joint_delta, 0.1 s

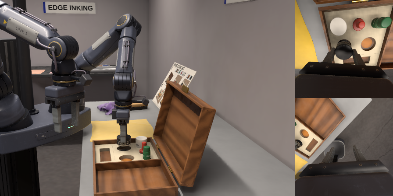R joints -4 26 3 91 -23 66 11, 486 -216 1073, 0 0 -100, 9 -100 0, 59. L joints 8 45 27 109 -54 50 92, 428 115 922, 0 0 -100, 58 -82 -1, 55. Torso joints 583. Base. Camera 1170 -788 1366, -55 80 -24, 82 57 1

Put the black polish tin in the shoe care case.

L498507494500493492505490 B500500500
